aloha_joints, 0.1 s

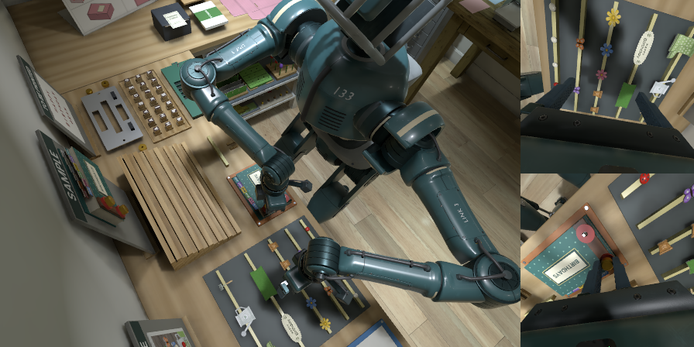R joints 86 -3 -101 100 -96 80 -54, 308 97 57, 1 0 -100, 38 93 1, 21. L joints 101 75 -107 122 89 -83 -44, 369 322 111, 0 0 -100, 100 -1 0, 110. Torso joints 369. Base. Camera 609 367 936, -33 -37 -87, -83 55 9
[1.759, 1.306, -1.866, 2.122, 1.551, -1.447, -0.776, 1.00, 1.500, -0.047, -1.760, 1.750, -1.683, 1.400, -0.940, 0.19, 0.369, 0.000, 0.000, 0.000]

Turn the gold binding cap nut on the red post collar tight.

[1.759, 1.307, -1.866, 2.122, 1.551, -1.447, -0.776, 1.00, 1.483, -0.041, -1.746, 1.755, -1.702, 1.414, -0.459, 0.16, 0.369, 0.000, 0.000, 0.000]
